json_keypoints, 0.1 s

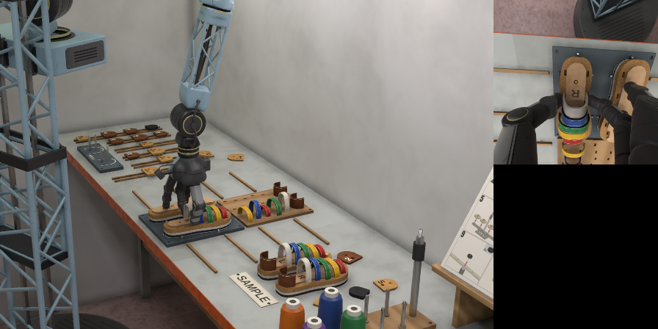R 199 -393 66, 0 1 -100, 41 91 0, 39, tips 0 -33 175, 30 95 177, 0 29 178, -30 95 176. Base. Camera -1354 -1748 1020, 75 56 -36, 60 -80 1
{"arm": {"points": [199.2, -393.2, 186.2, 187.0, -419.5, 66.0, 211.2, -365.5, 66.3], "thumb": [0.0, -33.0, 174.9], "index": [30.3, 94.5, 176.6], "middle": [0.0, 29.5, 177.7], "ring": [-30.3, 94.8, 176.5]}, "base": [0.0, 0.0, 0.000]}

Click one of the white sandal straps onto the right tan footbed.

{"arm": {"points": [199.2, -393.2, 184.0, 187.5, -418.7, 63.9, 210.8, -366.6, 64.2], "thumb": [0.0, -34.0, 174.9], "index": [30.3, 94.1, 175.8], "middle": [0.0, 29.1, 177.2], "ring": [-30.3, 94.4, 176.7]}}
